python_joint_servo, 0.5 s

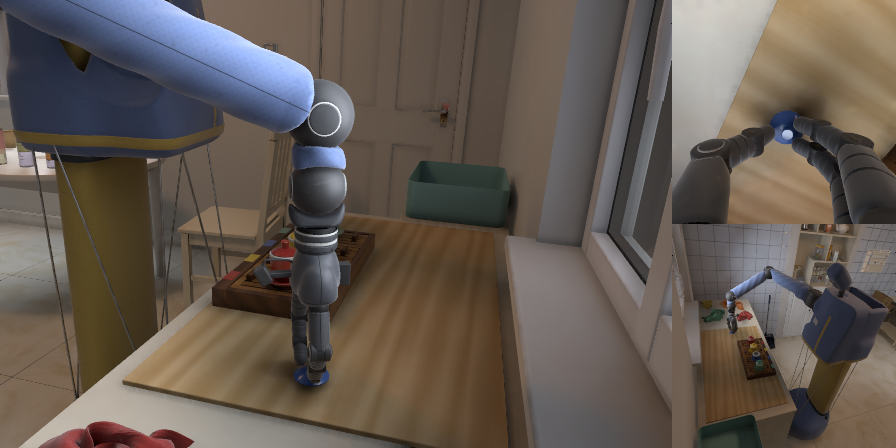R joints 101 76 -124 97 -67 0 0, 623 -673 47, 1 0 -100, -35 94 0, 23, tips 0 -23 177, 15 22 178, -15 22 178. Torso joints 756. Base. Camera 761 -1348 475, -16 94 -30, 98 18 4
arm.servo_j([1.771, 1.325, -2.157, 1.701, -1.169, -0.009, 0.000])
arm.gripper.move(0.023)
arm.move_thumb(0.000, -0.023, 0.177)
arm.move_index(0.015, 0.022, 0.178)
arm.move_middle(-0.015, 0.022, 0.178)
torso.move(0.756)
base.move(0.000, 0.000, 0.000)

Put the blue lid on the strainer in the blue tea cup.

arm.gripper.move(0.007)
arm.move_thumb(0.000, -0.015, 0.177)
arm.move_index(0.015, 0.013, 0.178)
arm.move_middle(-0.015, 0.013, 0.178)
